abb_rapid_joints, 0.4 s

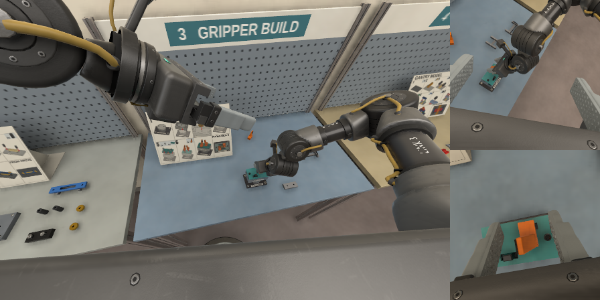R joints 83 32 -120 123 -53 -54 -19, 480 -201 993, 52 7 -85, 14 -99 0, 51. L joints 138 29 -87 143 -41 -4 -13, 335 -17 1449, 32 -74 -59, -88 -47 12, 110. Torso joints 922. Base. Camera 124 -5 1608, 59 -4 -80, -6 -100 0
T_ROB_R: MoveAbsJ [82.6,32.4,-120.3,122.6,-52.8,-54.2,-18.6], vmax, fine, tool0;
T_ROB_R: g_MoveTo 51.3;
T_ROB_L: MoveAbsJ [138.3,29.1,-86.8,143.5,-41.3,-4.1,-13.2], vmax, fine, tool0;
T_ROB_L: g_MoveTo 110.0;
Set_torso [921.7];
Set_base [0.0,0.0,0.0];

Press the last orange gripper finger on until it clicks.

T_ROB_R: MoveAbsJ [89.8,37.4,-115.8,116.6,-49.5,-32.5,-41.1], vmax, fine, tool0;
T_ROB_L: MoveAbsJ [138.2,29.2,-86.9,143.4,-41.2,-4.1,-13.3], vmax, fine, tool0;
Set_base [-0.1,0.0,0.0];
